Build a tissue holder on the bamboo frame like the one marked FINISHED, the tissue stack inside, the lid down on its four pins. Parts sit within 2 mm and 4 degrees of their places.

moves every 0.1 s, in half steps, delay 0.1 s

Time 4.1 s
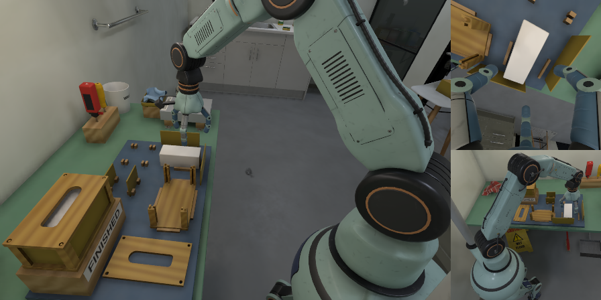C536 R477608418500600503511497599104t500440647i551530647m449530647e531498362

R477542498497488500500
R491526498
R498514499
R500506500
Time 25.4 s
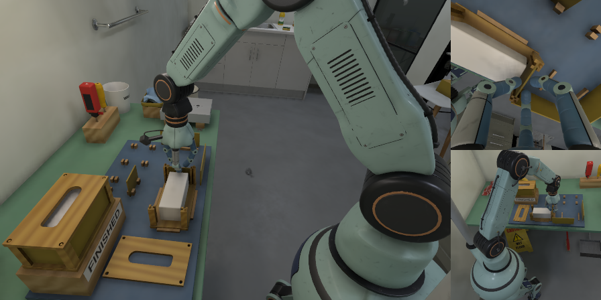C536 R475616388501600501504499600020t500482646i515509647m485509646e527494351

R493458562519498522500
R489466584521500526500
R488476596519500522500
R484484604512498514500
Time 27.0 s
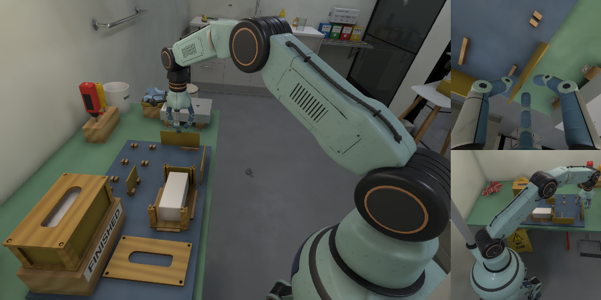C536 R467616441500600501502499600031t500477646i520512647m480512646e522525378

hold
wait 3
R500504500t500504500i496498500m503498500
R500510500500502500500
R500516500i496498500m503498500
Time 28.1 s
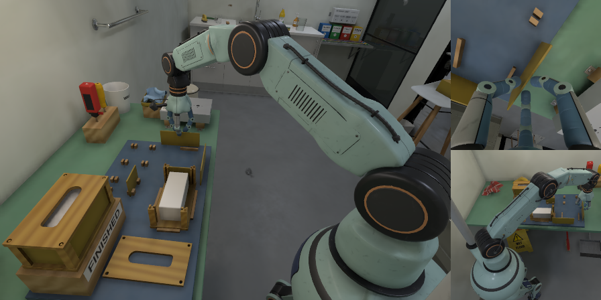C536 R467620441500600501502499600019t500483647i515508647m484509647e521527379

Rt500506500i495497500m505497500
Rt500505500i495497500m505497500
Rt500504500i495497500m505497500
Rt500500499i500499499m506497499
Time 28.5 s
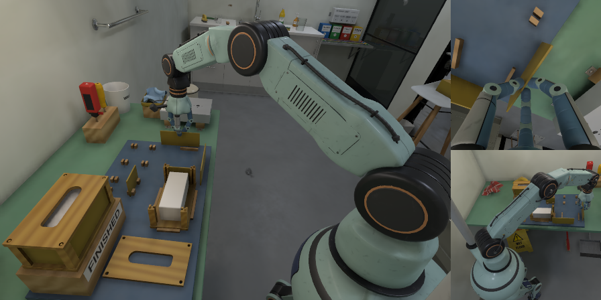C536 R467621441500600501502499600008t500488647i510506647m489506647e521527379

Rm506496499
R500498500t500508496i491494495m508495495
R501484498t500520490i477487485m520488485
R500466493500496500500t500529482i467481473m529482472
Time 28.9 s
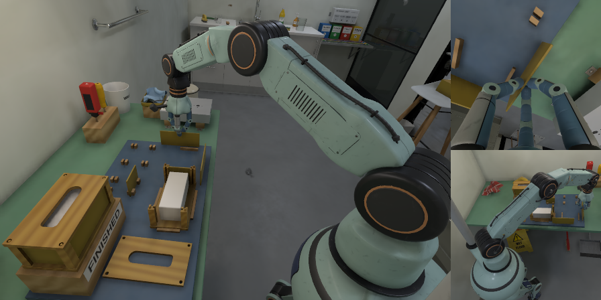C536 R467621441500600501502499600004t500488647i509505646m494504647e521527379

R506448472500482500500t500530480i467480469m532480468
R513436447500468500500i468480469
R518436423500456500500m531481469
R520446410498448499500
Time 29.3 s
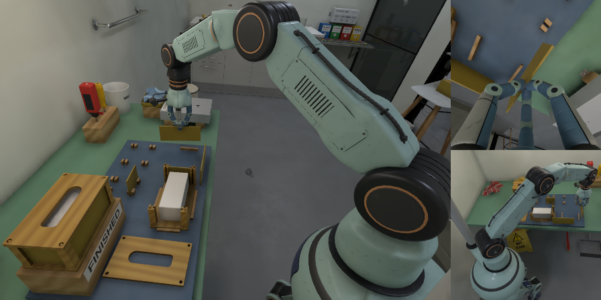C536 R469610435500600502489498599000t500491646i505505646m495504646e524516374

R524452402498442499500
R523460400498440499500
R524466398498440499500
R524470395497440498500
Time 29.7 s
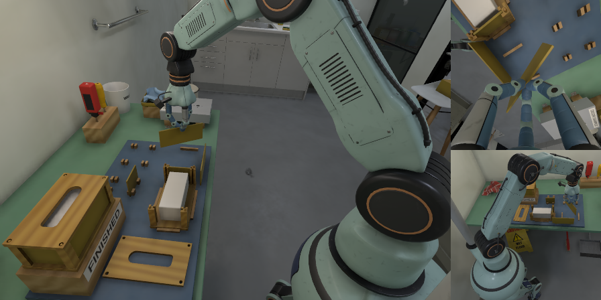C536 R473600415499600502449498586000t500491646i505505646m495505646e530497360

R523474397497440498500
R523478397497438498500
R523484397498438499500
R523492397498438499500
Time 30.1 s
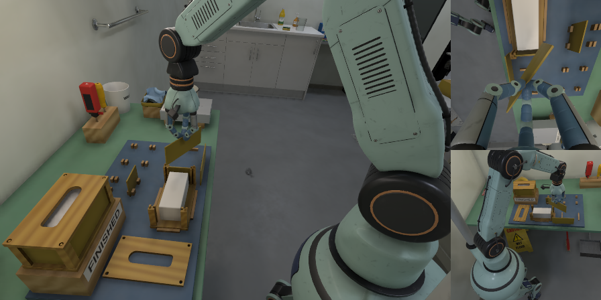C536 R478594392500600501416499554000t500491646i505505646m495505646e538485347

R522504401497442498500
R521514413497448498500
R514524438496462499500
R507528468497480500500
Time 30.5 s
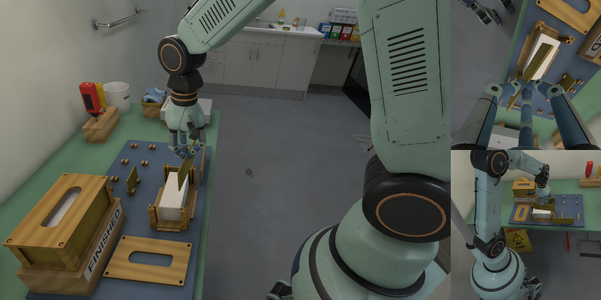C536 R483594370501600501401500513000t500491646i505505646m495505646e544479337

R502524487
R501512496
R500506500
R500504500
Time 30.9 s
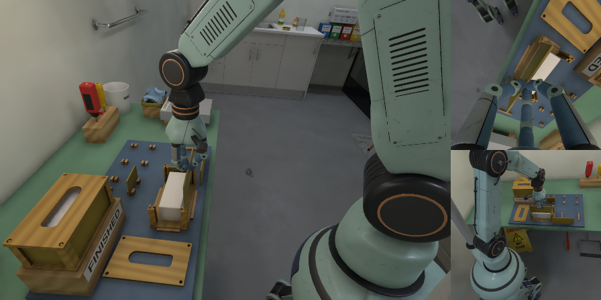C536 R483599366500600500400500504000t500491646i505505646m495505646e543480336

R500504500
hold
hold
hold
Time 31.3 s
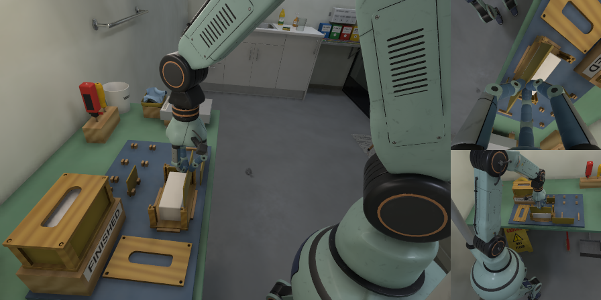C536 R483600366500600500400500504000t500491646i505505646m495505646e542480337

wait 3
R500504500
R500506500503500500500
R500506500
R500506500
R500508500
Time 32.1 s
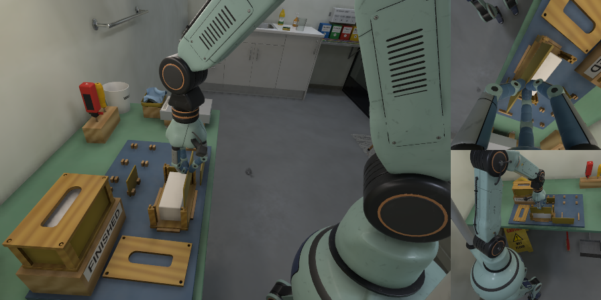C536 R483601366501600501400501504000t500491646i505505646m495505646e541480337

R500508500
R500508500
R500506500
R500504500
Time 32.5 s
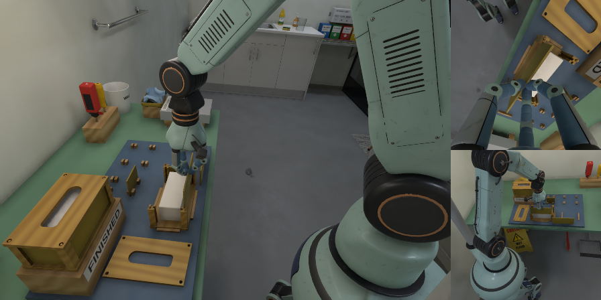C536 R483603366501600501400500504000t500491646i505505646m495505646e541481337

hold
hold
hold
R500506500
R500514500
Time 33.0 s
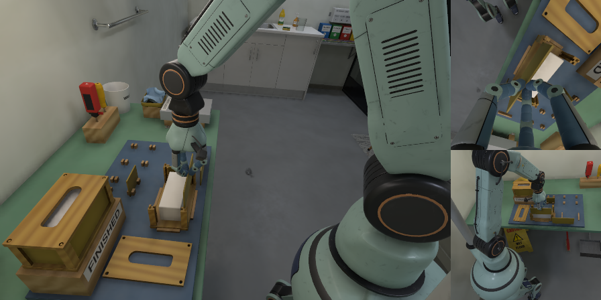C536 R483603366501600501400500504000t500491646i505505646m495505646e540481337

R500526500
R502536501
R502542501
R500538500
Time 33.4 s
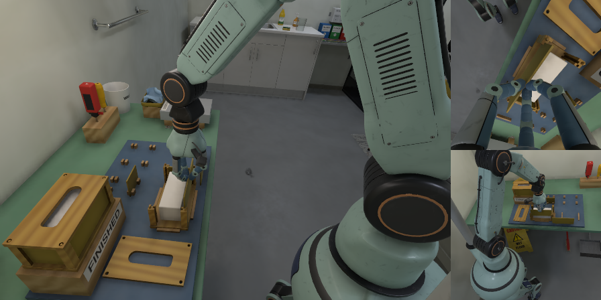C536 R483609366501600501400501504000t500491646i505505646m495505646e537483339

R500532500
R500524500
R500516500
R500508500
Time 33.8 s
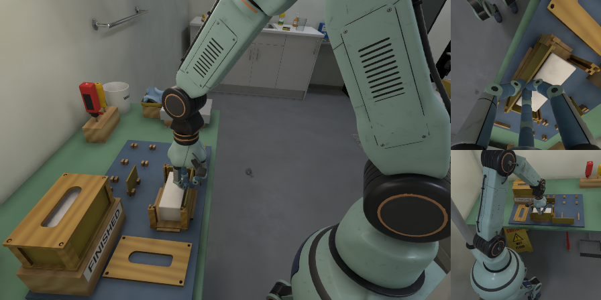C536 R483616366501600501400501504000t500491646i505505646m495505646e533486341

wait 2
R500500500
hold
Rt500522486i475484479m525484479
Rt500508496i490494494m509494494
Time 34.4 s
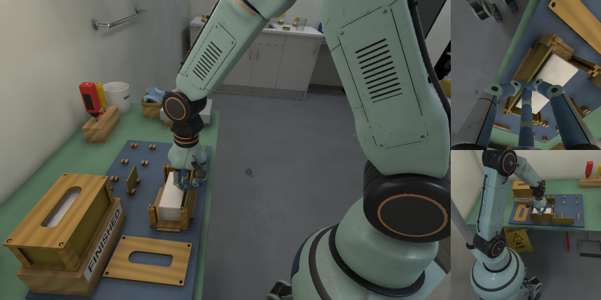C536 R483617366500600501400500504000t500491646i505505646m495505646e532487341

Rt500499500i501500500m499500500
Rt500497500i503501500m497501500
Rt500495499i504502499m496502499
Rt500492499i507503500m493503500
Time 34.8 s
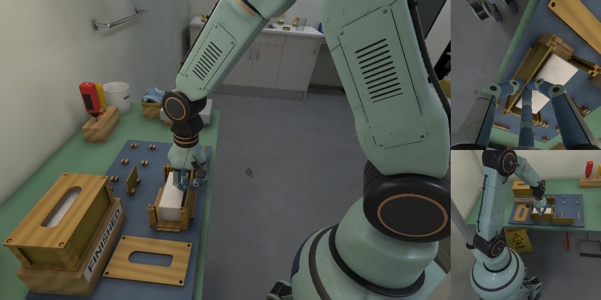C536 R483617366500600501400500504005t500488647i507506646m493506646e532487341

Rt500494500i508503500m492503500
Rt500497501i506502501m494502501
hold
Rt500501500m499500500
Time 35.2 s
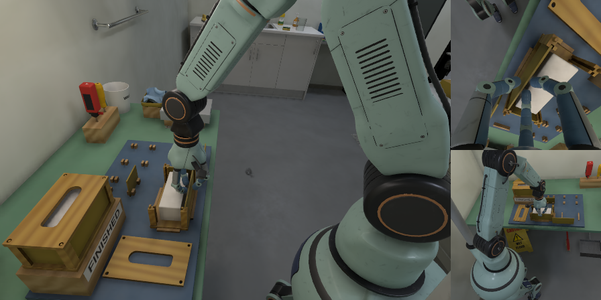C536 R483617366500600501400500504020t500482647i515509646m485509647e532486341

hold
hold
R500486500t500494500i505503500m495503500
R501472506502500501500
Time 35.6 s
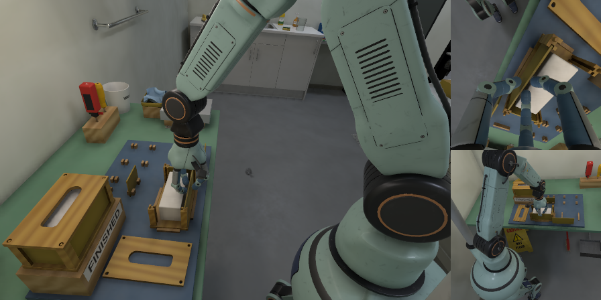C536 R483617366501600501400501504019t500482647i515509646m485509646e532486341

R507462528507500510500m495502500
R513462552512500517500
R516470575514500518500i501500500
R516484588512500514500
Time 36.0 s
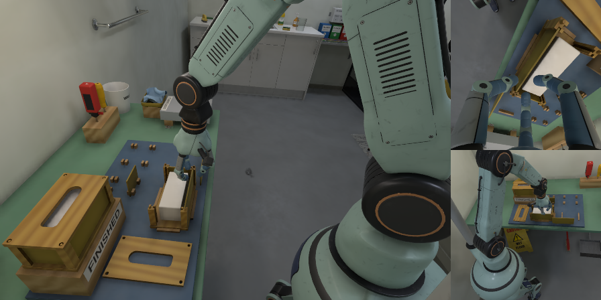C536 R485609374492599507400491504031t500476647i520512646m480511646e539482340

R518498596505500506500
R515506596498500496500
R514516591491500488500
R511524578488500483500
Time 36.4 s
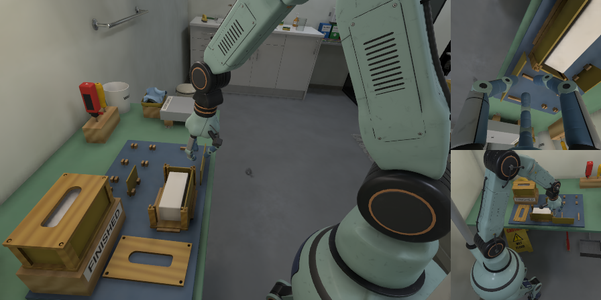C536 R489609395490599508401490504031t500476647i520512646m480511646e541484347

R507528553489500484500
R503528530493500490500
R502522511
R500512503501500498500
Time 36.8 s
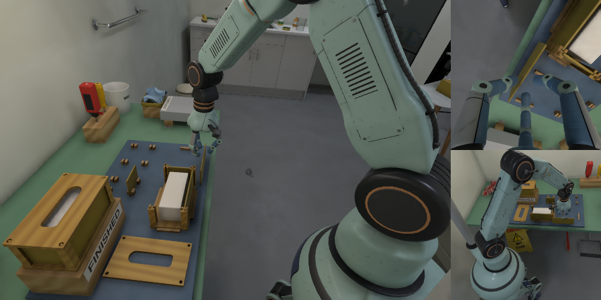C536 R491615405500600500400500504031t500476647i520512646m480511646e536492358

R500506500
R498504499
hold
R500502500
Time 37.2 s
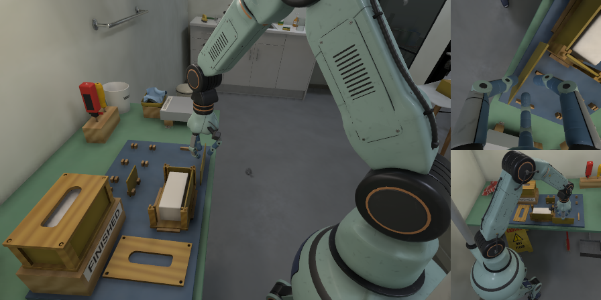C536 R491616405500600501400500504031t500476647i520512646m480511646e535493359

hold
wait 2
R502504501500502500500t500505500i496498500m504498500
R502510501
R503516500t500505500i496498500m504498500
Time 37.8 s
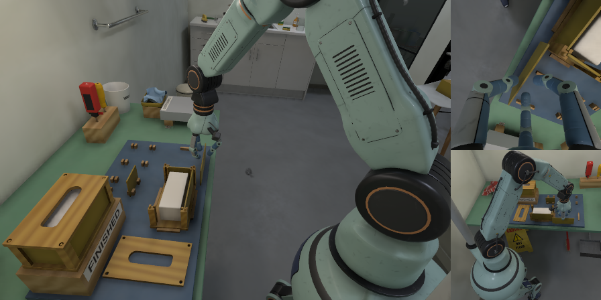C536 R491617406500600501400500505028t500479647i519511647m481511646e535494359

R501518498t500505500i496497500m504498500
R500516500t500505500i496497500m504498500
R500512500t500505500i496497500m504498500
R500506500t500505500i496498500m504498500
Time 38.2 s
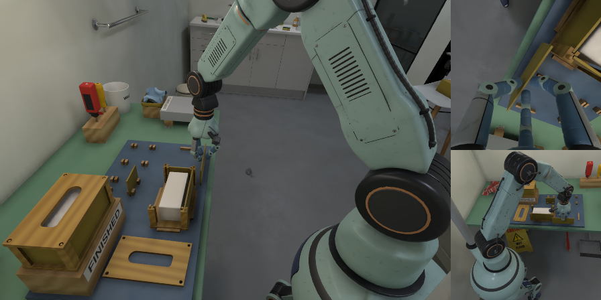C536 R491621405500600501400500505015t500486647i514507647m486508647e533495361

Rt500505500i495498500m504498500
Rt500505500i495498500m504498500
Rt500501500i498498500m504497500
Ri500499500m505497500
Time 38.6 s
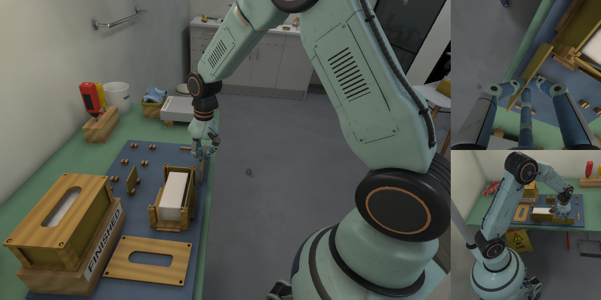C536 R491621405500600501400500505008t500489647i510507647m489507647e533496361

Rt500499499m505496499
R500498500i501500499m506496499
R500484500t500508496i491495495m508495495
R500466500t500519490i478487485m520488485
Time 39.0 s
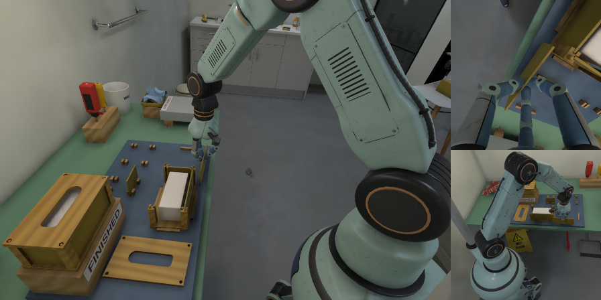C536 R491620405500600501400500505006t500487647i510506647m494504647e533495361

R500440500t500528482i469481474m529482473
R498418499t500529480i468481470m530481469
R492406491i469481471m530481470
R484404478
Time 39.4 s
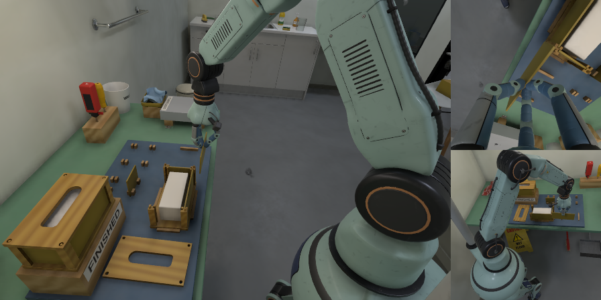C536 R491606405500600501400500505000t500490646i506504645m496504646e538490356

R470418457m530481470
R455442436498500499500
R444464422
R438484416
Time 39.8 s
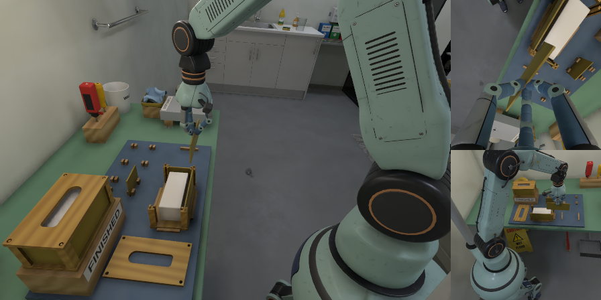C536 R483590394500600501400500505000t500491646i506504645m496504646e542483347

R437502415498498499500
R440516417
R445528423498500499500
R452536434
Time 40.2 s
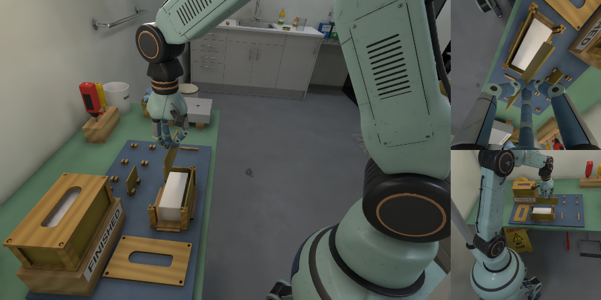C536 R469591376501600501400501504000t500491646i506504645m496504646e537484341

R468536453
R484532475
R493522490
R498512499
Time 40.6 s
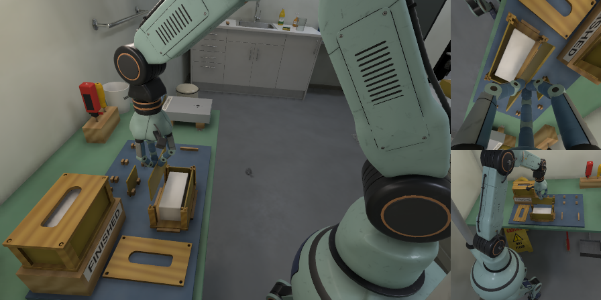C536 R463598367501600501400501505000t500491646i506504645m496504646e530487339

R500506500
R500506500
R500504500
hold
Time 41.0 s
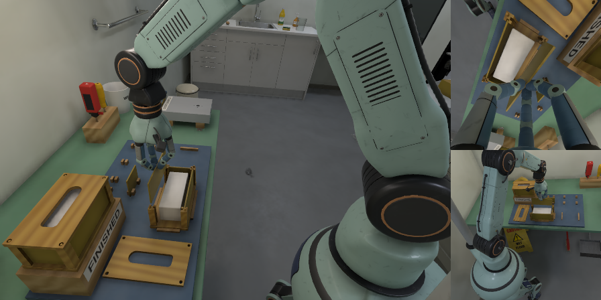C536 R463600367501600501400501505000t500491646i506504645m496504646e529488339

hold
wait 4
R500504500504498498500
R497506500507496498500
R496508499506498499500
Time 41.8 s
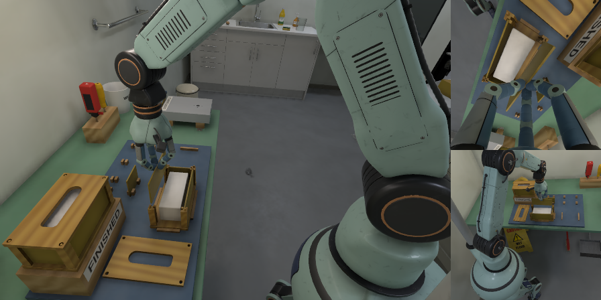C536 R463600367502600502400501504000t500491646i506504645m496504646e529488339

R498506499
R501506498
R502506501
R502508501
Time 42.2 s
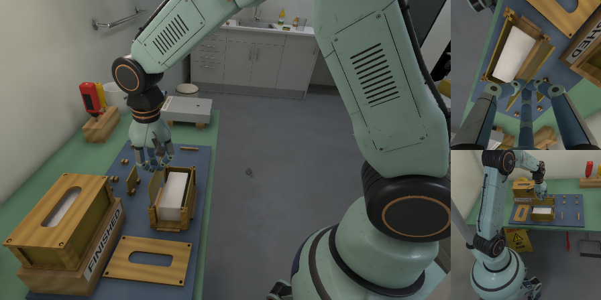C536 R463602367502600504400502503000t500491646i506504645m496504646e528489339

R500508500
hold
R500502500
hold
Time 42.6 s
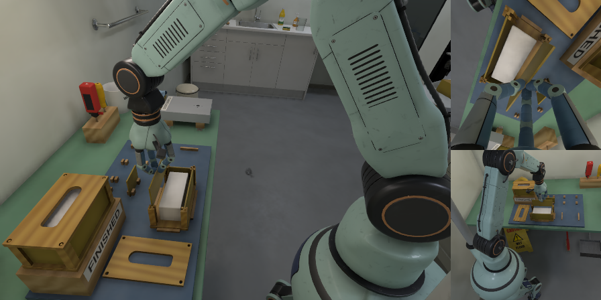C536 R463603367502600504400502503000t500491646i506504645m496504646e527489339

hold
R500506500
R500514500
R500526500
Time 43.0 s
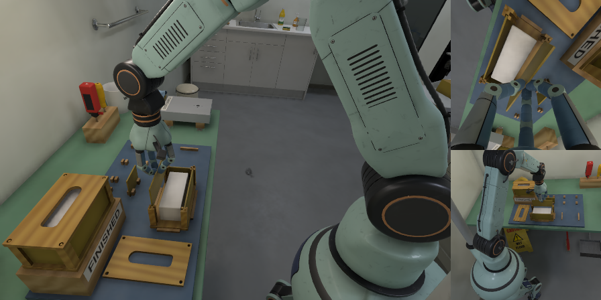C536 R463605367502600504400502503000t500491646i506504645m496504646e527489339

R500536500
R500540500
R500538500
R500532500
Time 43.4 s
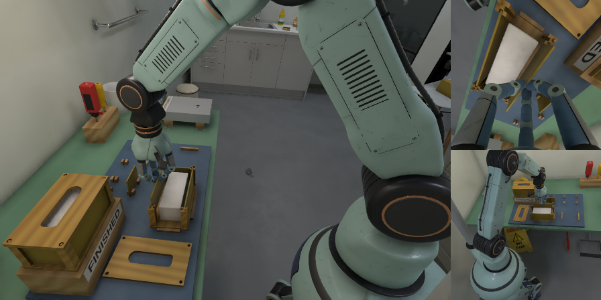C536 R463613367502600504400502503000t500491646i506504645m496504645e523493341

R500524500
R500516500
R500508500
hold
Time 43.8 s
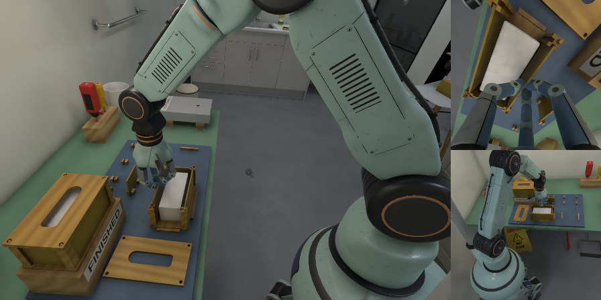C536 R463617367502600504400502503000t500491646i506504645m496504645e521495342

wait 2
Rt500515492i483490488m517489487
Rt500499500i499500500m501500500
Rt500498500i502501500m498501500
Rt500496500i503502500m497502500
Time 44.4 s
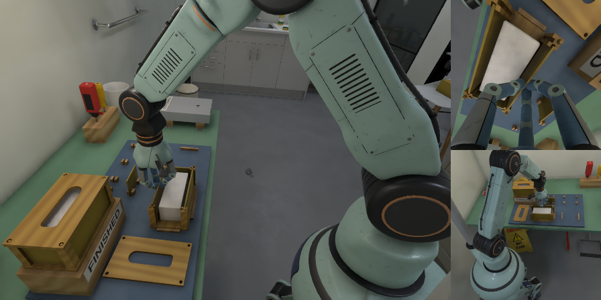C536 R463617367502600504400502503001t500490646i506505645m495505646e521495342

Rt500494500i506503500m493504500
Rt500494499m493503500
Rt500497500i505502501m493502500
Ri504501501
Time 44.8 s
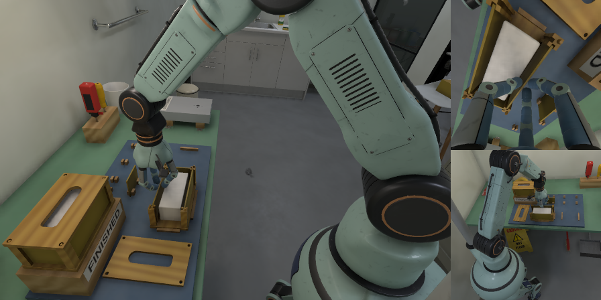C536 R463617367502600504400502503013t500483646i511508646m489508646e521495342

hold
hold
R500488500t500494500i506503500m494503500
R496472502500500503500
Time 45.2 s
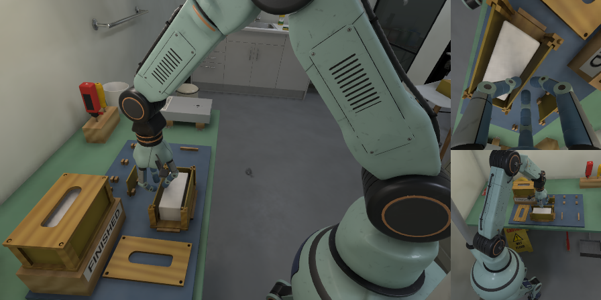C536 R463617367502600504400502503019t500482646i515509646m485508646e521495342

R482462511503500512500
R463464522507500520500
R440478533506500522500
R424496541502500514500
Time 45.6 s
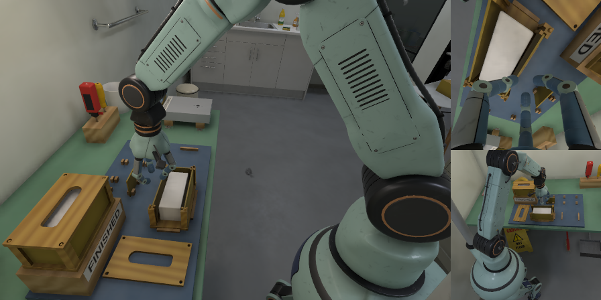C536 R458610369493600507400493503030t500477646i520511646m480511646e525492341

R422512544495500496500
R428522539491502486500
R449526527490502483500
R474524515494500488500
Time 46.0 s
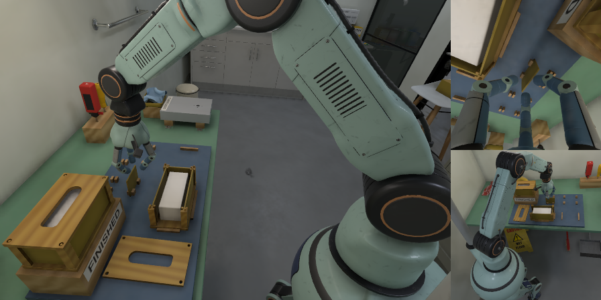C536 R442612378494600504400494504031t500476646i520511646m480511646e514503346

R488518506496500495500
R497512500
R500508500
R500506500
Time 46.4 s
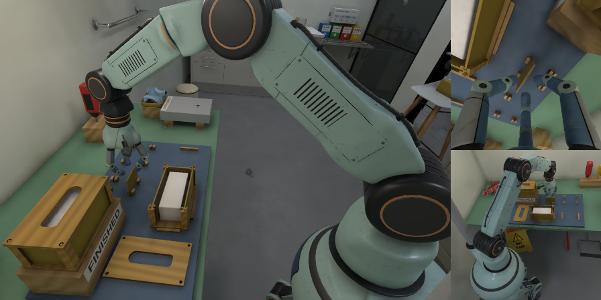C536 R439616380500600501400500504031t500476646i520511646m480511646e509511349

hold
hold
hold
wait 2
R498504499t500505500i496498500m503498500
